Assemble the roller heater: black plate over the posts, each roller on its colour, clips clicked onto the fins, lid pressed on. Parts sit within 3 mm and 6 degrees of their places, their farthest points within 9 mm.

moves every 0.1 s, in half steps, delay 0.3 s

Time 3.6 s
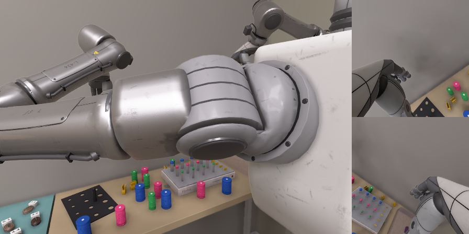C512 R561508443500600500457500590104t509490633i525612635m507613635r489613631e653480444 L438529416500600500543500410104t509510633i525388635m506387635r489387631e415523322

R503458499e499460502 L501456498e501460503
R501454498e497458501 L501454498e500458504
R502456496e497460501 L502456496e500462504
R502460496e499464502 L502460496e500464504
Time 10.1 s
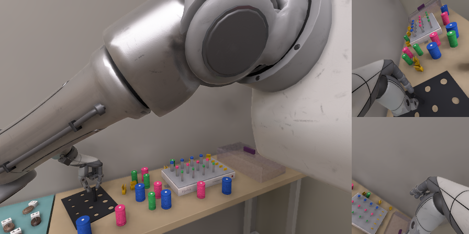C512 R561486443500600500457500590104t509490633i525612635m507613635r489613631e653456444 L419603414500600500436500423004t516464634i517434636m507453581r489457571e427536315

Lt502476490i504523489m500500496r500500497
Lt504468486i506530485
Lt503470486i505528486m500500497r500500497
Lt503470486m500500497r500500497
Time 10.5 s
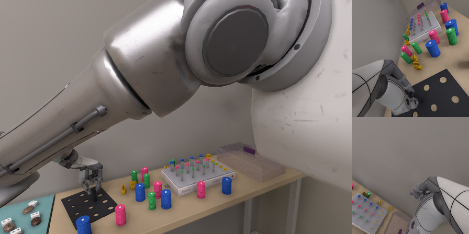C512 R561486443500600500457500590104t509490633i525612635m507613635r489613631e653456444 L419605414500600500436500423002t516463634i518438635m507453580r489457571e428537316

Lt503470486m500500497r500500497
L501490498t503471487m500500497r500500497
L501482498t502479492i504521491m500500497r500499497
L503460499t501487495i502513495m500500497r500499497
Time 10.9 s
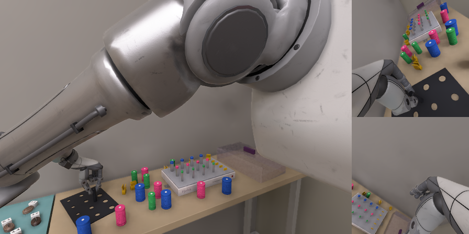C512 R561486443500600500457500590104t509490633i525612635m507613635r489613631e653456444 L419605414500600500436500423000t517461633i517439635m507452576r489457567e428537316

L504436500t501488496m500500497r500499497
L516416504500496500500t501486495i496514494m500500497
L530404510500488500500t502485495i500514495m500500497r500499498
L556416521500478500500t502481494i502516494m500499497
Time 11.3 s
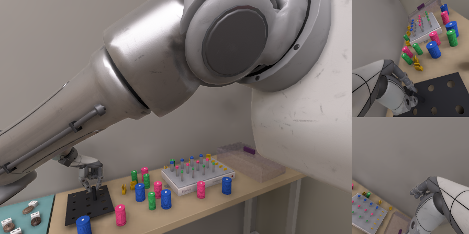C512 R561486443500600500457500590104t509490633i525612635m507613635r489613631e653456444 L419602414500600500436500423000t517461633i524439635m507452572r489456563e427535315

L578438532500470500500t503478492i503519492r500498499
L593466538501464498500t503475490i504522490
L597482542501462498500t503473488i505525488
L600492541501462498500t504470486i505528485
